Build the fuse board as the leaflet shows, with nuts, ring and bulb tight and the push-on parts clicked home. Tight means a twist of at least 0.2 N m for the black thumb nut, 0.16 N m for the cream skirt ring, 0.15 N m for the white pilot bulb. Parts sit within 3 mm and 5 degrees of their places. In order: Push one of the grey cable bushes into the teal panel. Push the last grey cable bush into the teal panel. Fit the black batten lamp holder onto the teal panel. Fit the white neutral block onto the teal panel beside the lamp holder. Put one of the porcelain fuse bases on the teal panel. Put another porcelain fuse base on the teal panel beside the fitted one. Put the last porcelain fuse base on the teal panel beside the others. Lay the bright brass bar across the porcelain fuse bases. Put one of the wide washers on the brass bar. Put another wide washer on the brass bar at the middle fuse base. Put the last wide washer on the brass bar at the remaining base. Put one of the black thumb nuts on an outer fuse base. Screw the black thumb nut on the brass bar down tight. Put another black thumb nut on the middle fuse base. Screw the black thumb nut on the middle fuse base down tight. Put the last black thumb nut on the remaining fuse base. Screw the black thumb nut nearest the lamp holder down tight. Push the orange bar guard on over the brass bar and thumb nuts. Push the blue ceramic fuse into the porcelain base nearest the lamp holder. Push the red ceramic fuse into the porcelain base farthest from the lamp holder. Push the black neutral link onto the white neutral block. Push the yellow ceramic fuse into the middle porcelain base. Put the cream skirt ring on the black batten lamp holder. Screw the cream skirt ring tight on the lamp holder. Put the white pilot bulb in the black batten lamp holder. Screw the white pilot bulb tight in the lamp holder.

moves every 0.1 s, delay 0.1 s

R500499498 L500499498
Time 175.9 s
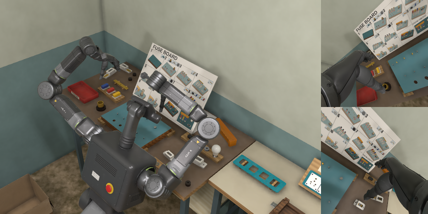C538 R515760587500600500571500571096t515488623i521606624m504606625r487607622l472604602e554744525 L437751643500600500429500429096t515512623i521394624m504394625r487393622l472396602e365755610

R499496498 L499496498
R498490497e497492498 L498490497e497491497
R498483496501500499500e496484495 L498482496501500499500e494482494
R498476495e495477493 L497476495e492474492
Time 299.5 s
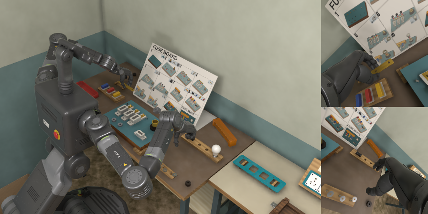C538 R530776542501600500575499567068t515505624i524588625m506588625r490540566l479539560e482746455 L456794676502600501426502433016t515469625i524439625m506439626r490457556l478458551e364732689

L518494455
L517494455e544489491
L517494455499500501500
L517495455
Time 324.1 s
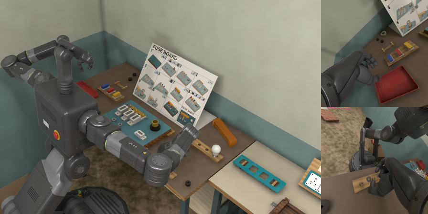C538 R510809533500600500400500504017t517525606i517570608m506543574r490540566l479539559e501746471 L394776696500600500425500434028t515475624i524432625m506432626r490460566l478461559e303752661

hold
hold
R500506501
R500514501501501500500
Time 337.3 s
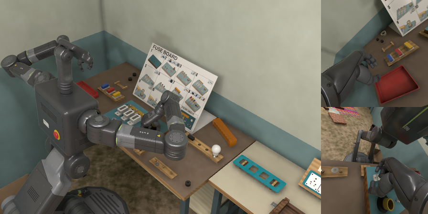C538 R491796570500600500402500480017t517524607i517570608m506543574r490541566l479539560e519749505 L394776696500600500425500434028t515475624i524432625m506432626r490460566l478461559e303752661

R517506449499492500500
R517510451500492500500
R514516458500493500500
R510521471499496500500
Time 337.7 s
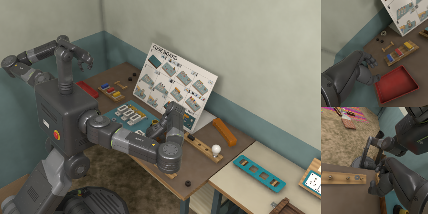C538 R498799549500600501405500469017t517524607i517570608m506543574r490541566l479539560e512748487 L394776696500600500425500434028t515475624i524432625m506432626r490460566l478461559e303752662

R506523485499498500500
R503521495499499500500
R501514499
R500507500
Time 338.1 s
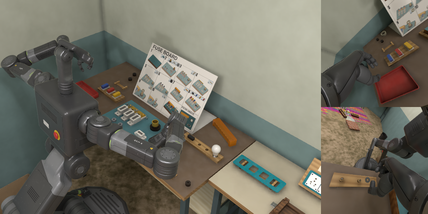C538 R500808543500600500406500466017t517524607i517570608m506543574r490541566l479539560e509750482 L394776696500600500425500434028t515475624i524432625m506432626r490460566l478461559e303752662

hold
hold
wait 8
R500500501
hold
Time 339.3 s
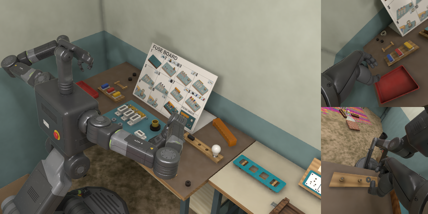C538 R500809543500600500406500466017t517524607i517570608m506543574r490541566l479539560e509750482 L394776696500600500425500434028t515475624i524432625m506432626r490460566l478461559e303752662

hold
hold
R502506501
R503513501
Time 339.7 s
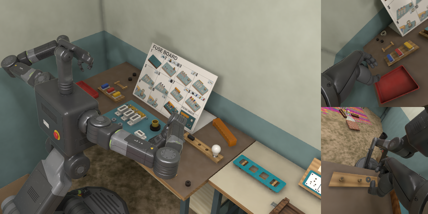C538 R500809543500600500406500466017t517524607i517570608m506543574r490541566l479539560e509750482 L394776696500600500425500434028t515475624i524432625m506432626r490460566l478461559e303752662

R503517501
R502517500
R501516500
R500513500
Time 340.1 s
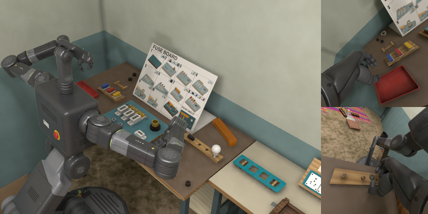C538 R500816544500600500406500466017t517524607i517570608m506543574r490541566l479539560e510752483 L394776696500600500425500434028t515475624i524432625m506432626r490460566l478461559e303752662

R500509500
R500505500
R500502500
R500502500t499500500
hold
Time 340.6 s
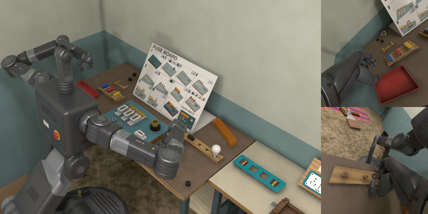C538 R500820544500600500406500466017t518524606i517570607m506543574r490541566l479539560e510753484 L394776696500600500425500434028t515475624i524432625m506432626r490460566l478461559e303752662

hold
Rt500505501i500496501
R500501500500501501500
Ri500495500
R502501500500500500500i500495500
R502501500500499500500i500495500
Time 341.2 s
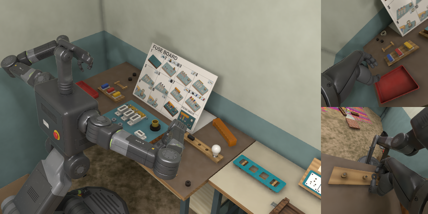C538 R500819544500600500406500467012t517528606i517567608m506543574r490541566l479539560e510753484 L394776696500600500425500434028t515475624i524432625m506432626r490460566l478461559e303752662

Rt500502500i500495500
Rt500502500i500496501
Rt500503500i500496501
Rt500500499i500499500
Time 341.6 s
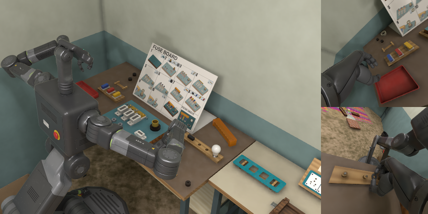C538 R500819544500600500406500466008t517530607i518562608m506543574r490541566l479539560e510753484 L394776696500600500425500434028t515475624i524432625m506432626r490460566l478461559e303752662

R501502500t501503498i501497498m500500499r500500499l500500498
Rt501506497i501494497m500500497r500500497l501500497
R501501500t500507497i501493497
Rt500507497i501492497m500500497r500500497l501501497
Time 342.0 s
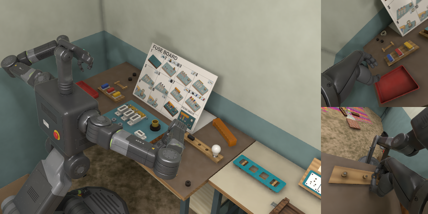C538 R500820544500600500406500466007t518531606i518562607m506543572r490541564l479539557e510753484 L394776696500600500425500434028t515475624i524432625m506432626r490460566l478461559e303752662

Rm500500497r500500497
Rm500500497l500500498
Rm500500497r500500497l500500498
hold
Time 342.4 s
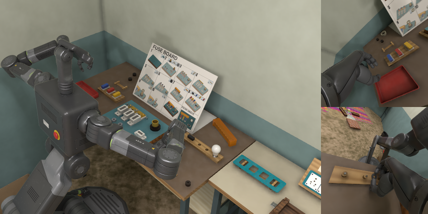C538 R500819544500600500406500466007t518531606i518562607m507544568r491540561l479540555e510753484 L394776696500600500425500434028t515475624i524432625m506432626r490460566l478461559e303752662

R501499500m500500497r500501497l500501498
R501496500t500505497i501493497m500500497l500501498
R500492500t500505498i501494498r499501498
R500486500t500504498m500501498l500501499
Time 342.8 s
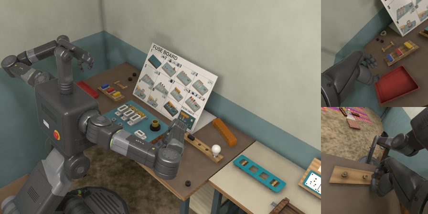C538 R500819544500600500406500466007t518531607i518562608m507544565r491541557l479541552e510753484 L394776696500600500425500434028t515475624i524432625m506432626r490460566l478461559e303752662

R500480500r499501499l500501499
R500473503i501495498m500501499
R498468507500501500500r500501499
R497469514500502500500t500503498r500501500
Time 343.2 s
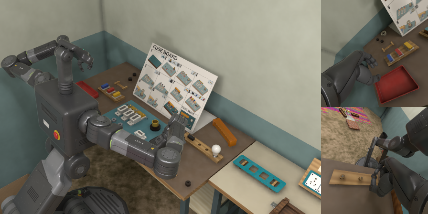C538 R500810545500600500406500466008t518531607i518562608m507545563r490542556l478542551e509751483 L394776696500600500425500434028t515475624i524432625m506432626r490460566l478461559e303752662

R495472521500504500500
R493477530500505500500m500500501
R491482537499506500500l500500501
R489489543500507501500e515498537
